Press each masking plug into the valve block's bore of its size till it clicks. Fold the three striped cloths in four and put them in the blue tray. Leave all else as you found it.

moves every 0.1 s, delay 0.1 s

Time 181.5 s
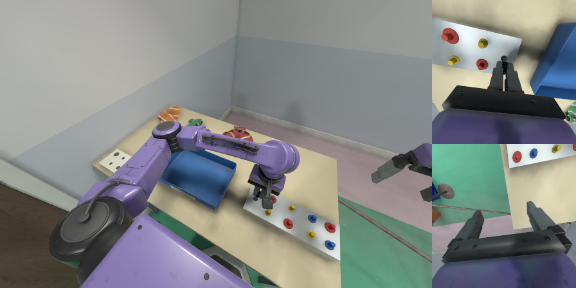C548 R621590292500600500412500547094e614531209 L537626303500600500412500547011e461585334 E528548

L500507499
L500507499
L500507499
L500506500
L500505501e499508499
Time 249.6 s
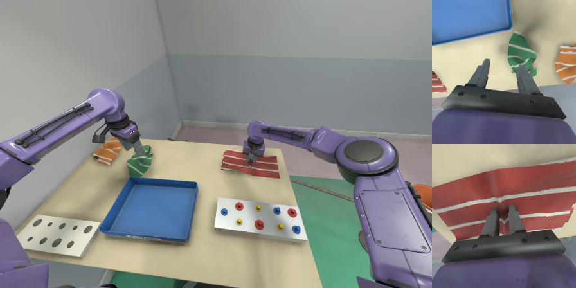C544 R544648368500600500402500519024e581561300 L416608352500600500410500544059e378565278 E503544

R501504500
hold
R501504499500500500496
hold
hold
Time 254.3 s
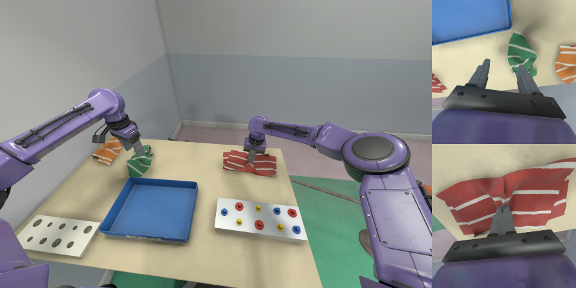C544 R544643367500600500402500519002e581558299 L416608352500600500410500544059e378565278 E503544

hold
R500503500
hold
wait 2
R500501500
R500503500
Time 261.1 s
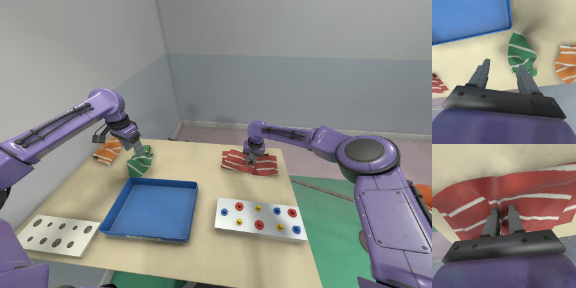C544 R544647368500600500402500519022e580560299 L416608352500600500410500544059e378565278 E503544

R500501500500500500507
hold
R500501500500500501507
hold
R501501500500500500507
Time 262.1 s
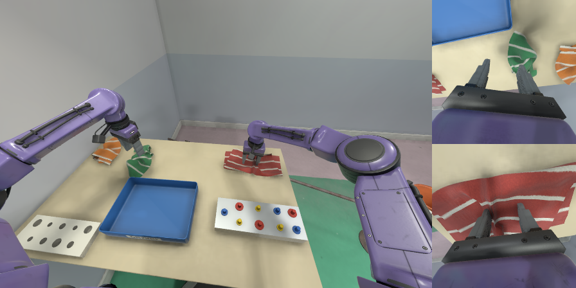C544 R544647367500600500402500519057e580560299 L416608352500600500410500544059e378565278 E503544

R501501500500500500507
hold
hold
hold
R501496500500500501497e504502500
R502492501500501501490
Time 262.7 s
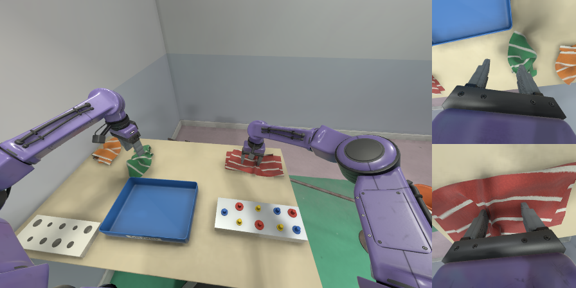C544 R544647367500600500402500519071e580560299 L416608352500600500410500544059e378565278 E503544

R506489504
R511489506500501500493
R514492510
R516496512500501500490
R516501512
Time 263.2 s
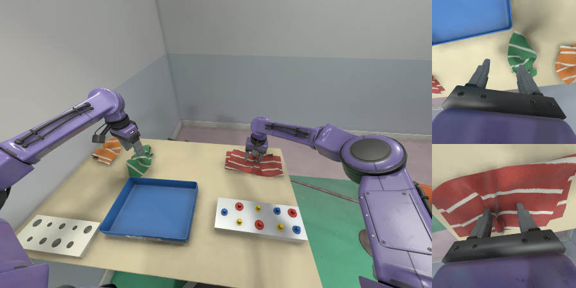C544 R547643369499600500402499520054e582559299 L416608352500600500410500544059e378565278 E503544

R514504510500501500500
R509507506
R504509503
R501508501
hold
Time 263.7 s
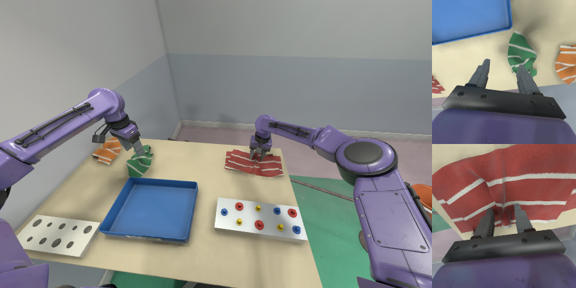C544 R552645373499600500402499521044e581563300 L416608352500600500410500544059e378565278 E503544

hold
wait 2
R500501500
R500503500
R500504500
R500505500
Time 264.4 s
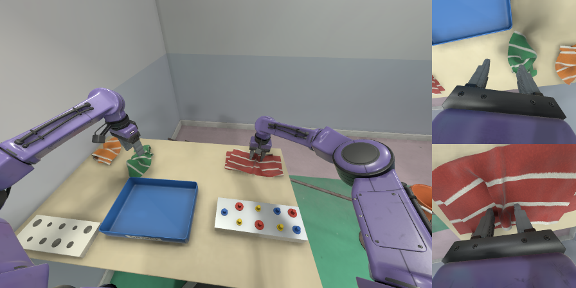C544 R552647373499600500402500521044e581563300 L416608352500600500410500544059e378565278 E503544

R500505500
R500505499
hold
hold
hold
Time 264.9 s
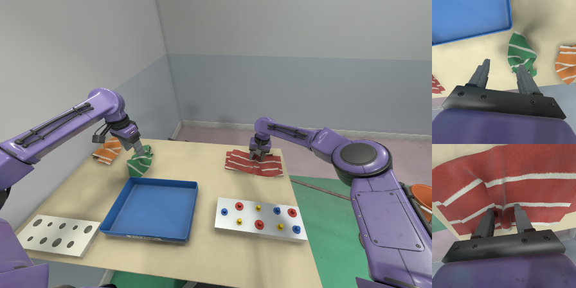C544 R552648374500600500402500521044e581564300 L416608352500600500410500544059e378565278 E503544

hold
R500504499
hold
R500504500499500500500
hold
hold
R500504499500500500500
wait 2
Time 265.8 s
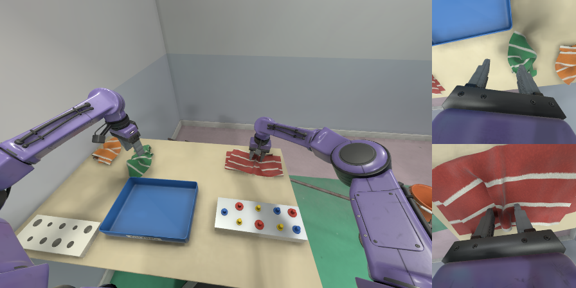C544 R552648374500600500402500521044e581564300 L416608352500600500410500544059e378565278 E503544

hold
R500504500499500500507
hold
hold
hold
hold
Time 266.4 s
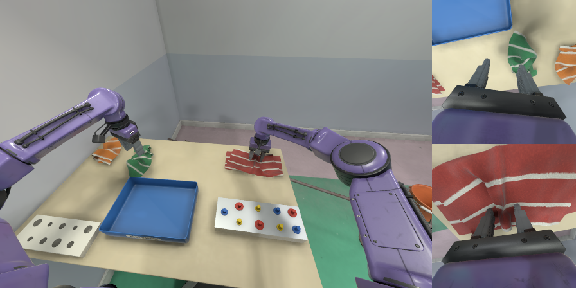C544 R552648374500600500402500521044e581564300 L416608352500600500410500544059e378565278 E503544

R500505499500500500500
R500504499500500500508
hold
hold
hold
R501505500499500500507
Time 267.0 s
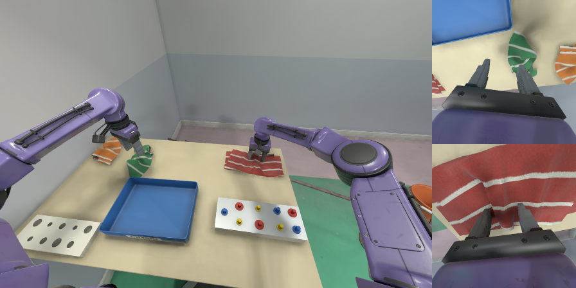C544 R552648374500600500402500521058e581564300 L416608352500600500410500544059e378565278 E503544

hold
R501504500
hold
R501504500500500500508
hold
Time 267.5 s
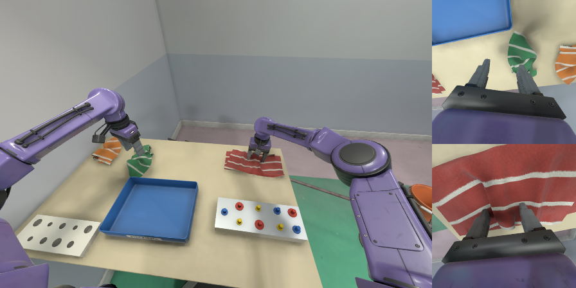C544 R552648374500600500402500521065e581564300 L416608352500600500410500544059e379565278 E503544

hold
hold
R500504499499500500507
hold
hold
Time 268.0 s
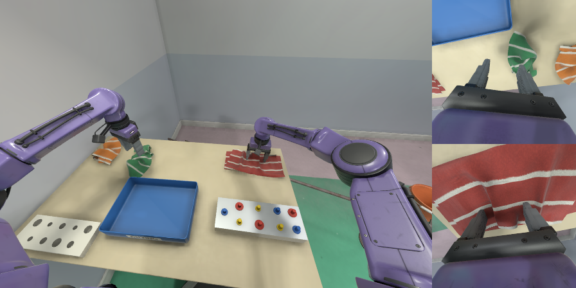C544 R552648374500600500402500521079e581564300 L416608352500600500410500544059e378565278 E503544

R500505499500500500500
R500504499500500500508
hold
R501504500
hold
R501504499499500500507
hold
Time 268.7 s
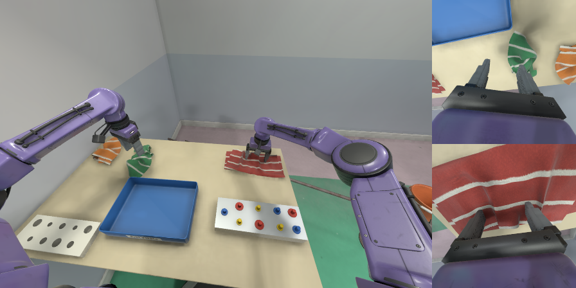C544 R552648374500600500402500521087e581564300 L416608352500600500410500544059e379565278 E503544

hold
hold
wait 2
R500498500500500500497
R500496498500500500493
R497494495500499500500
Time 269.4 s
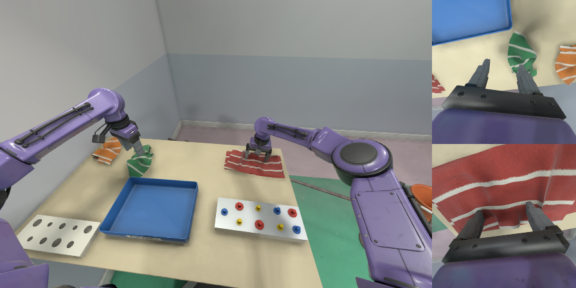C544 R552647373500600500402500521086e581563300 L416608352500600500410500544059e378565278 E503544

R493493490499499500496
R490495487499498500500
R489500486500498500500
R493505491
R497509496
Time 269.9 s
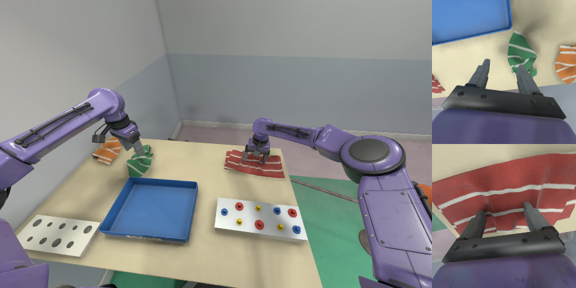C544 R549646369500600500402500519082e582560299 L416608352500600500410500544059e378565278 E503544

R500507499
hold
hold
hold
R500502500
R500503500
hold
R500504500
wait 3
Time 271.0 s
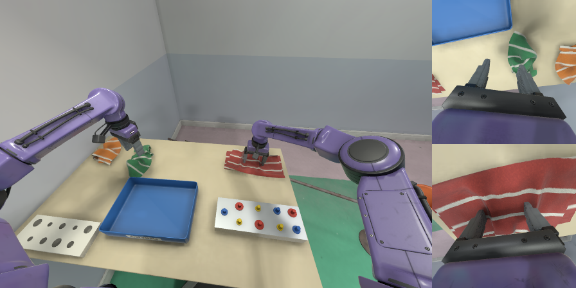C544 R548648369500600500402500519082e582560299 L416608352500600500410500544059e378565278 E503544

R500505500
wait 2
R500504500499500500495
hold
R500505500
hold
R500504500500500500495
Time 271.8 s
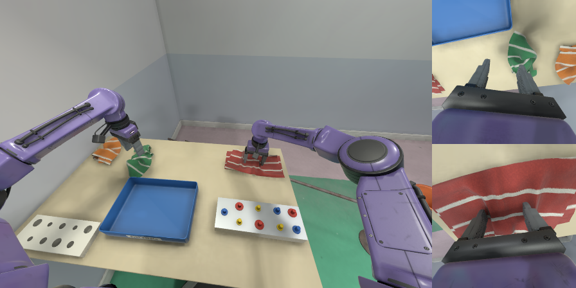C544 R548648369500600500402500519077e582560299 L416608352500600500410500544059e378565278 E503544

hold
R500505500
hold
R500505500500500500496
hold
hold
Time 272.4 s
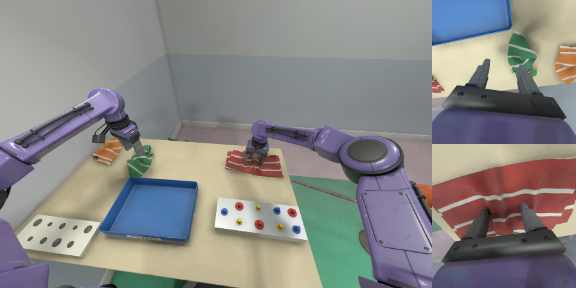C544 R548648369500600500402500519069e582560299 L416608352500600500410500544059e378565278 E503544

hold
R500504500
hold
hold
R500505500
hold
hold
hold
hold
R500504500
hold
hold
R500505500
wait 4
R500504500
hold
R501505500
hold
hold
R500504500
hold
R500505500
hold
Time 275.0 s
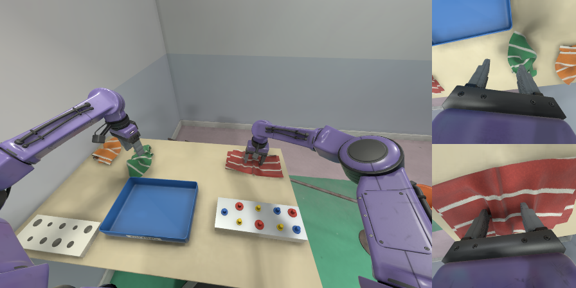C544 R548648369500600500402500519069e582560299 L416608352500600500410500544059e378565278 E503544

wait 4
R500504500
hold
hold
R500505500
hold
hold
R501504500
hold
R500505500
hold
hold
hold
R500504500
hold
hold
R500505500
hold
R500504500499500500495
hold
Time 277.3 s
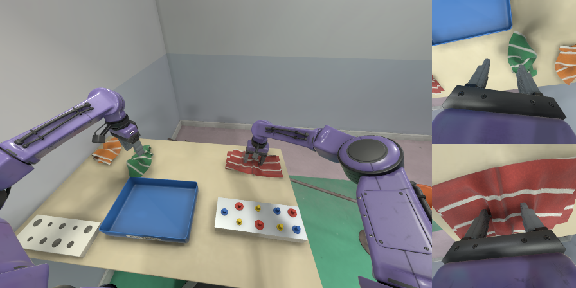C544 R548648369500600500402500519069e582560299 L416608352500600500410500544059e378565278 E503544

R500505500
hold
R501505500500500500495
hold
hold
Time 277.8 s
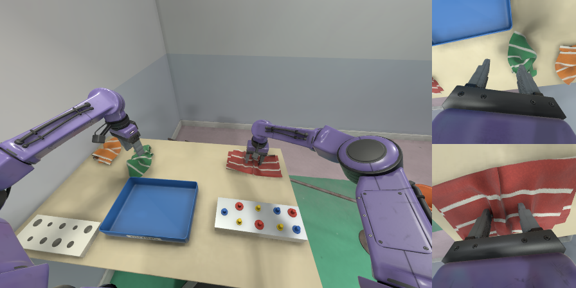C544 R548648369500600500402500519059e582560299 L416608352500600500410500544059e378565278 E503544

hold
R501504500500500500495
hold
hold
R500505500
R500505500499500500496
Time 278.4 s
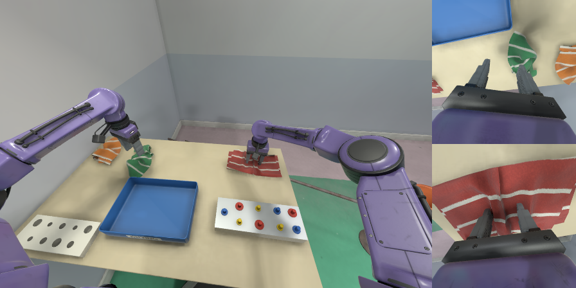C544 R548648369500600500402500519054e582560299 L416608352500600500410500544059e379565278 E503544

hold
hold
R501504499
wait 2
R500505500
hold
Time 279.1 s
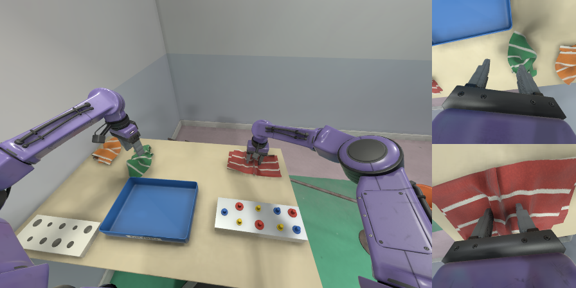C544 R548648368500600500402500519050e582560299 L416608352500600500410500544059e379565278 E503544

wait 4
R501504499
hold
R501505500
hold
hold
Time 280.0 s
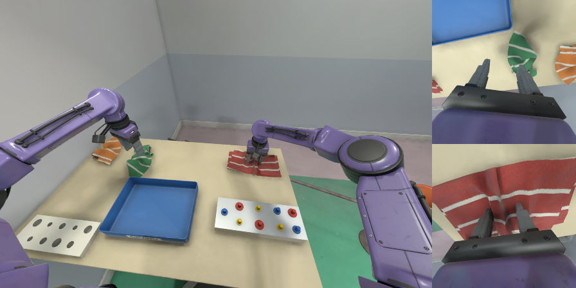C544 R548648369500600500402500519050e582560299 L416608352500600500410500544059e379565278 E503544

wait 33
R500504500500500500495
hold
R500505499
hold
R501505500500500500495
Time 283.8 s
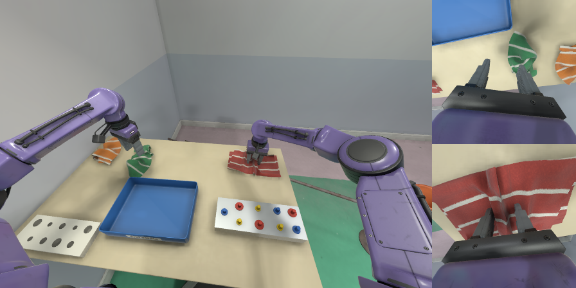C544 R548648369500600500402500519045e582560299 L416608352500600500410500544059e378565278 E503544

hold
R501504500
hold
R501505500499500500495
hold
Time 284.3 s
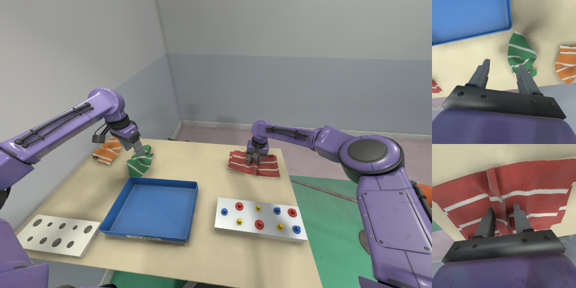C544 R548648369500600500402500519036e582560299 L416608352500600500410500544059e378565278 E503544

hold
R500504500
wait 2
R500504500500500500493
hold
R501505500
hold
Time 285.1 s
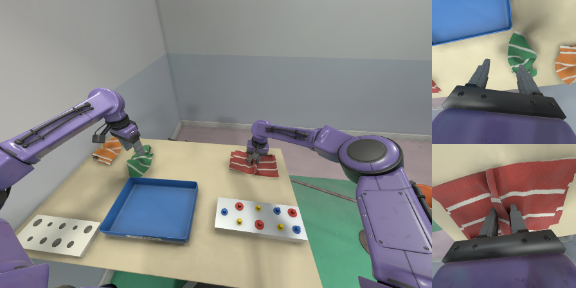C544 R548648369500600500402500519029e582560299 L416608352500600500410500544059e378565278 E503544

R501504499500500500493
hold
R501505500
hold
R500504500499499500493
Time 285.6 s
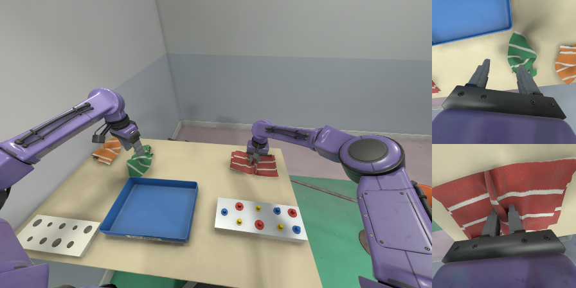C544 R548648369500600500402500519022e582559299 L416608352500600500410500544059e378565278 E503544

hold
R501505500
hold
R501505499500500500493
hold
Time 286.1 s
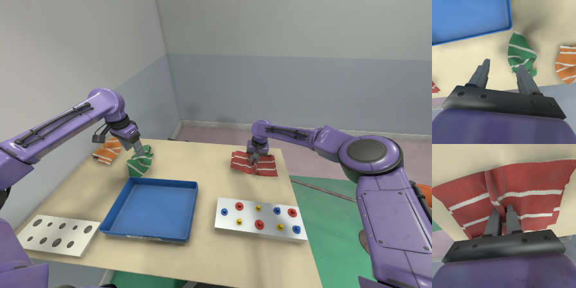C544 R548648369500600500402500518016e582560299 L416608352500600500410500544059e379565278 E503544

R501504500
hold
R501505500
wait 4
R501504500
hold
hold
R500505500
R500505500500500499495
hold
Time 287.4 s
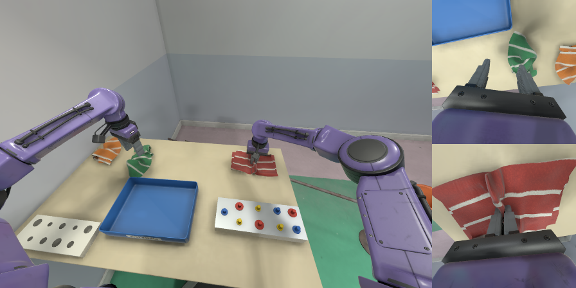C544 R548648369500600500402500518009e582560299 L416608352500600500410500544059e378565278 E503544

R501504500
R501504500499500500500
hold
hold
hold
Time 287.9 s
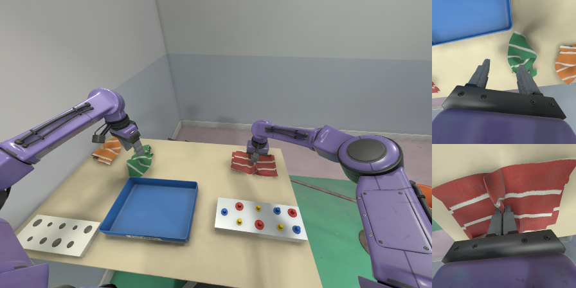C544 R548648369500600500402500518007e582560299 L416608352500600500410500544059e379565278 E503544

R500498500
R500494500
R500487500
R500481499
R500476499
R500476499
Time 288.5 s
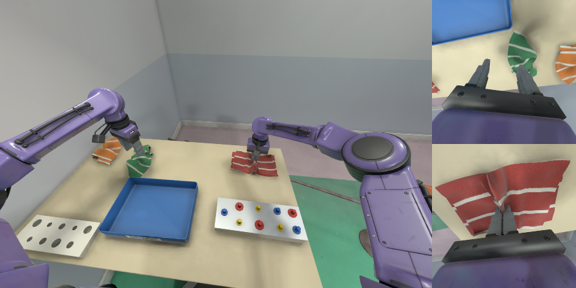C544 R548643368500600500402500518007e582557298 L416608352500600500410500544059e378565278 E503544

R500480500500501501500
R500485500
R500491500
hold
L500500500
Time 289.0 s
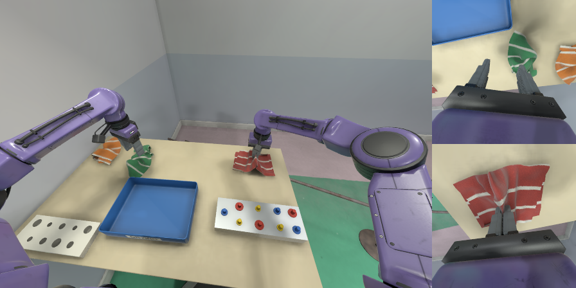C544 R548635368500600500402500519007e582553297 L416608352500600500410500544059e378565278 E503544

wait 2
Re504504500
Re507508500
Re509511500
R501498500
R500493500e505503499
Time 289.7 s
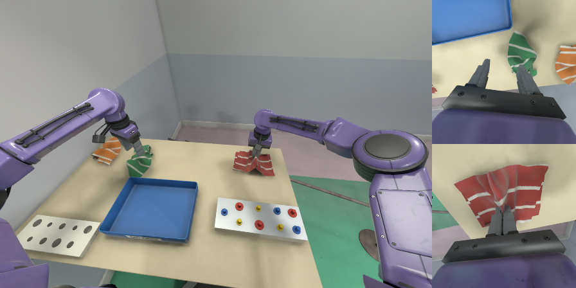C544 R548635368500600500402500519007e584555297 L416608352500600500410500544059e378565278 E503544

R500486499e504497498
R500479499
R500471499500499500500
R499464499
R498461497
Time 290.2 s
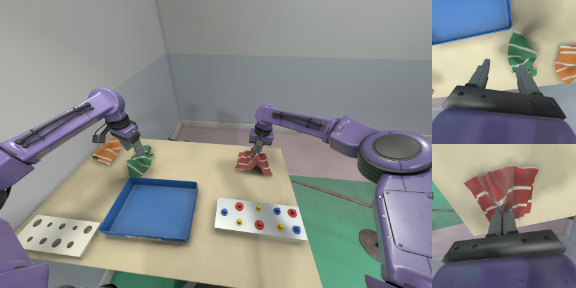C544 R548628368500600500402500519007e586553296 L416608352500600500410500544059e378565278 E503544

R496459495e500483493
R492462491500499500500e500483493
R484469486500498500500e500484492
R476476481
R470482478500498500500
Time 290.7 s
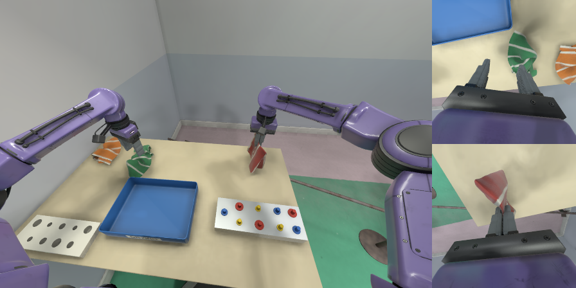C544 R545611365499600500401499517007e586545292 L416608352500600500410500544059e378565278 E503544

R468485477500498500500
R467488477
R467490477499498500500e490489497
R466492477e489491498
R466493477e488491498
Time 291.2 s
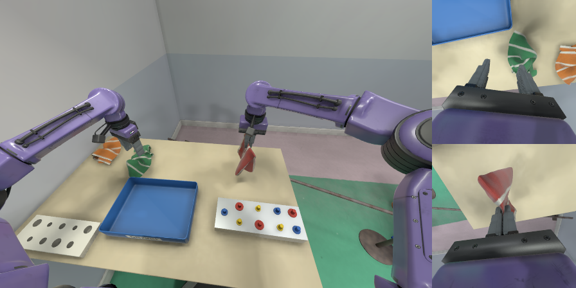C544 R531604355500600500401500514007e583538289 L416608352500600500410500544059e378565278 E503544

R465494478500499500500e486491498
R465495478500498500500e485491499
R464496479e483492500
R463498479500498501500e484494500
R463499480500499504500
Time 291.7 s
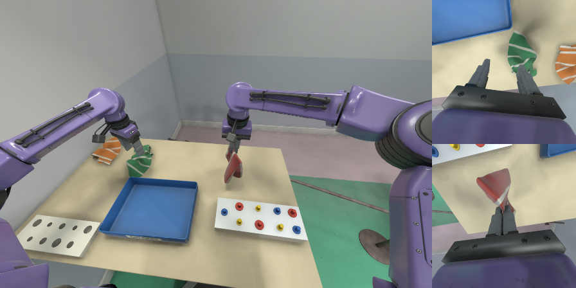C544 R515602345500600500401500512007e576534289 L416608352500600500410500544059e378565278 E503544

R462499480500500507500
R461499481501500508500
R461500482501500508500
R461500482501500508500e490501502
R461500482500500508500
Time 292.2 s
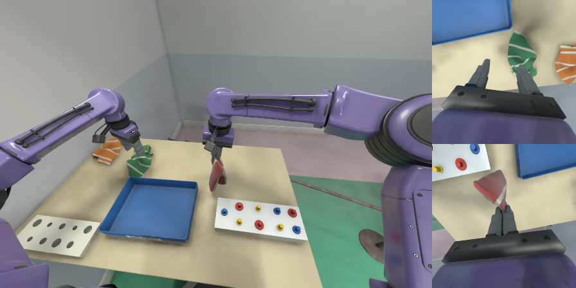C544 R497601336491600501401491511007e570532289 L416608352500600500410500544059e378565278 E503544

R461500483501500508500
R460501483501500508500
R460501483501500508500e485502502
R460501483501500508500e485503503
R460501484501500508500e484504503
